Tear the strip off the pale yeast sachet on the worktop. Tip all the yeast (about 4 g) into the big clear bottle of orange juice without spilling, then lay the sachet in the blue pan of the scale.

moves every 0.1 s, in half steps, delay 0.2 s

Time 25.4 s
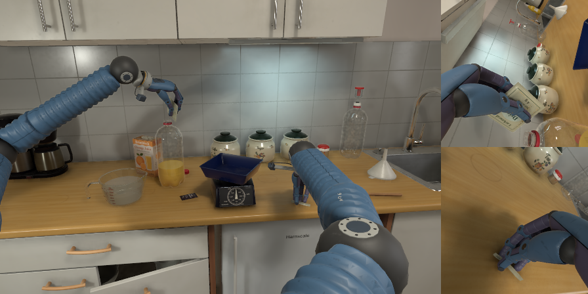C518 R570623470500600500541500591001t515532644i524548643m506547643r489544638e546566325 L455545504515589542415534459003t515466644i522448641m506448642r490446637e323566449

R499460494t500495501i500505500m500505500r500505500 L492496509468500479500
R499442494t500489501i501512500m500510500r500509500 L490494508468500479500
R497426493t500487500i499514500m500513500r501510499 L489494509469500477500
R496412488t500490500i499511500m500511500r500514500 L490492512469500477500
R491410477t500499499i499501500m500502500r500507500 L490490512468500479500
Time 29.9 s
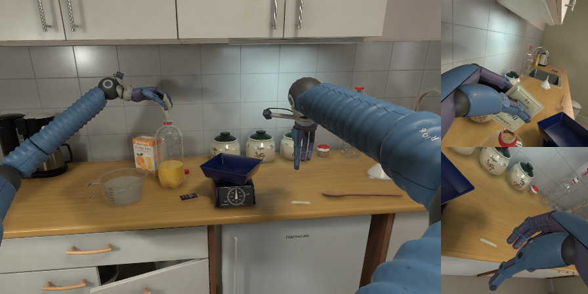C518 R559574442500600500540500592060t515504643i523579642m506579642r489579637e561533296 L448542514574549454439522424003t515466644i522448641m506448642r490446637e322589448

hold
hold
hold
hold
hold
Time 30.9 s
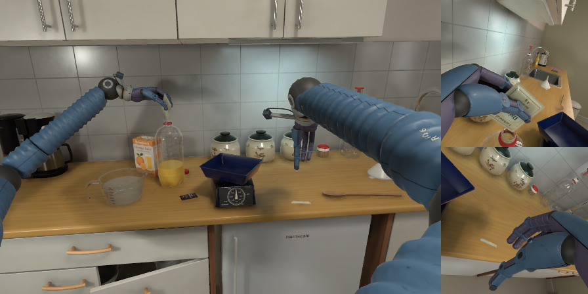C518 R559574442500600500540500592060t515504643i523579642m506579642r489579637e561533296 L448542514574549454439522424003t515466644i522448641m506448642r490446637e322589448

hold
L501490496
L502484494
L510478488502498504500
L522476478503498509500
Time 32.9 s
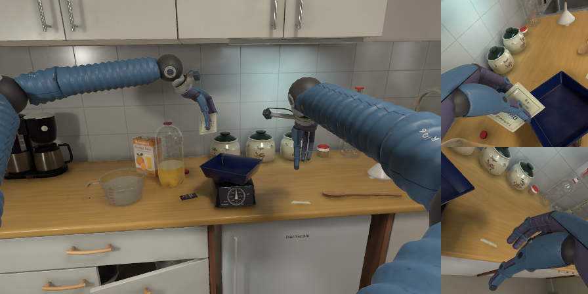C518 R559574442500600500540500592060t515504643i523579642m506579642r489579637e561533296 L494557482519596482445495416003t515466644i522448641m506448642r490446637e352512444

L548566464508496520500
L536578471506498513500
L525582476503500507500
L515578484501500503500
L509566489
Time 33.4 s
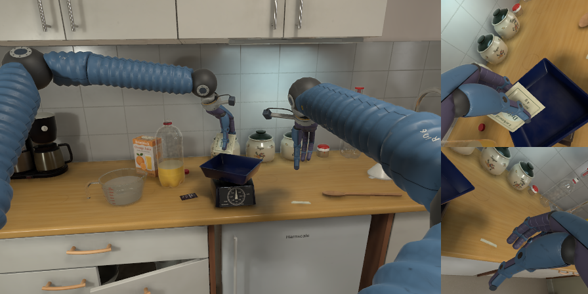C518 R559574442500600500540500592060t515504643i523579642m506579642r489579637e560533297 L506575474500599489450490414003t515466644i522448641m506448642r490446637e372502443

L507550490
L504532493
L502518494
L499510497t501487499i499508498
R499496497 Lt500496500i500503500m500501500r500501500
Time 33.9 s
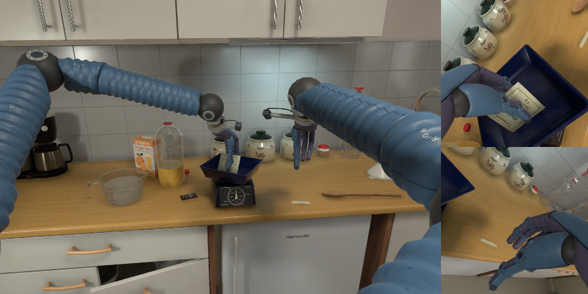C518 R559574442500600500540500592060t515504643i523579642m506579642r489579637e560533296 L508590472500599489450490414003t515466644i522448641m506448642r490446637e376504445

L498498499503500499500t500501500i500499500m500499500r500499500
L500498500
L502500501504500501500i500499499m500499500r500498500
L505500503507500500500t500500501i500499500m500499500
L507500504507500500500t500502501i500497500m500497500r500497500
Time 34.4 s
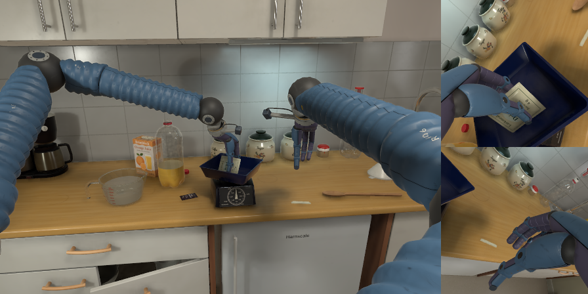C518 R559574442500600500540500592060t515504643i523579642m506579642r489579637e560533297 L508592472500600490450491414007t515469644i522447642m506447642r490445637e377504445

L507502504507500500500t500508500i500492500m500492500r500493500
L506504506510500499500t500514499i500489500m500490500r500490500
L504504505510500499500t500517499i500488500m500489500r500489500
L504502505507500500500t500513499i500489500m500490500r500489500
L506502506504500501500t500510499i500489500m500489500r500489500
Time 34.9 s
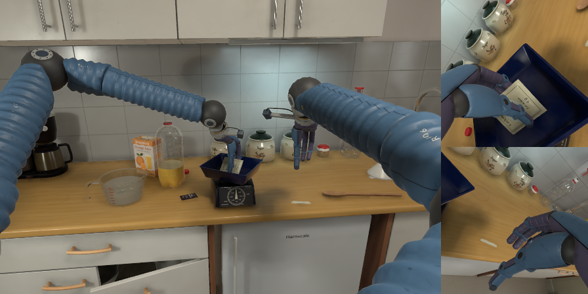C518 R559574442500600500540500592060t515504643i523579642m506579642r489579637e560533297 L510594475500600497450498413027t515479644i523437642m506437642r490436637e380502444

L506500506t500509499i500489500m500489500r500489500
L504498505t500511498i500489500m500489500r500489500
L504496505t500512498i500489500m500489500r500489500
L502496504t500512498i500490500m500490500r500490500
Li500494500r500494500
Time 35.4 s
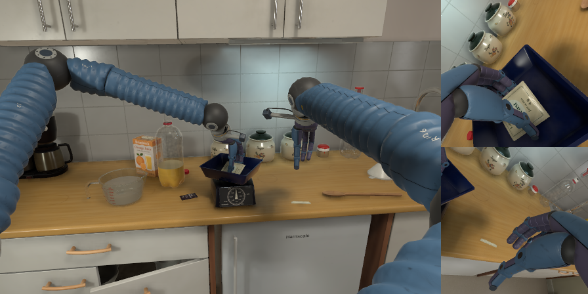C518 R559574442500600500540500592060t515504643i523579642m506579642r489579637e560533297 L511595477499600500450500413060t515495644i523419642m506420642r490418637e382502444

Li500498500r500498500
hold
hold
hold
L499490497
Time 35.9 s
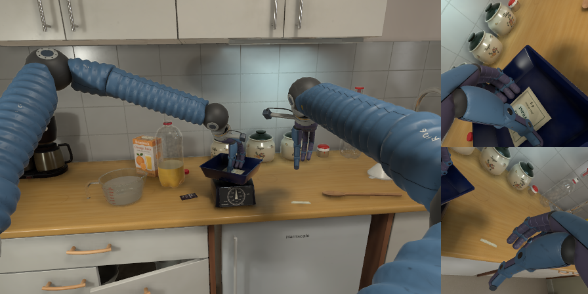C518 R559574442500600500540500592060t515504643i523579642m506579642r489579637e560533297 L512595478499600500450500413078t515505642i523412642m506412642r490411637e382502444

L499480497
L499466497
L499452497
L501434496
L501418496
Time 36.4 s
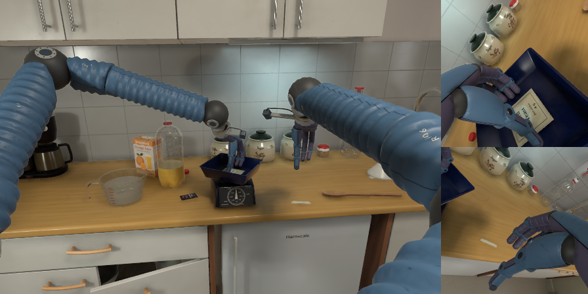C518 R559574442500600500540500592060t515504643i523579642m506579642r489579637e560533297 L512592478500600500450500413078t515505642i523412642m506412642r490411637e381502444

L499404497
L499398497
L498404496
L499418497
L499440497
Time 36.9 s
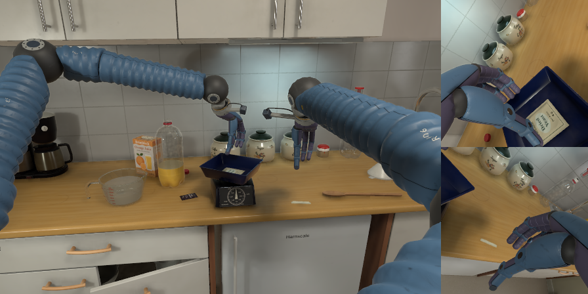C518 R559574442500600500540500592060t515504643i523579642m506579642r489579637e560533297 L512568478500600500450500413078t515505642i523412642m506412642r490411637e378495439

L499456497
L499474497
hold
hold
hold
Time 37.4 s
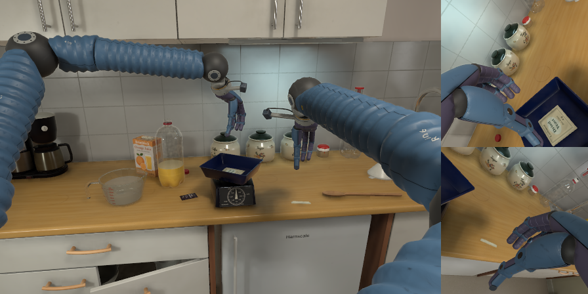C518 R559574442500600500540500592060t515504643i523579642m506579642r489579637e560533297 L512557478499600500450500413078t515505642i523412642m506412642r490411637e377493437

hold
hold
hold
hold
hold
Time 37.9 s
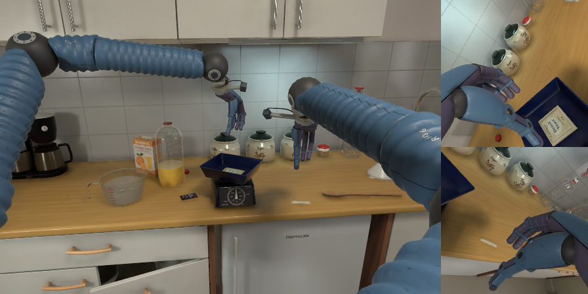C518 R559574442500600500540500592060t515504643i523579642m506579642r489579637e560533297 L512557478499600500450500413078t515505642i523412642m506412642r490411637e377493437

hold
hold
hold
hold
hold
